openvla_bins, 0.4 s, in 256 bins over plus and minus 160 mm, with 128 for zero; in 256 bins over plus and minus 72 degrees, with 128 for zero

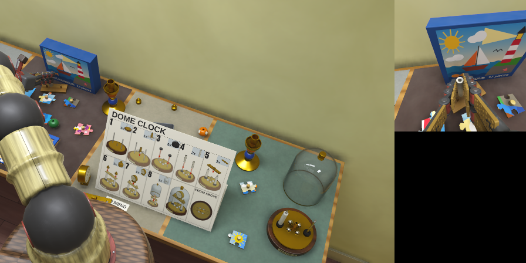R -589 -218 1597, 32 -20 93, 89 41 -21, 13. Base. Camera 1245, 9 -61 -79

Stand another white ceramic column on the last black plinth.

147 116 97 128 130 130 15 128 128 128
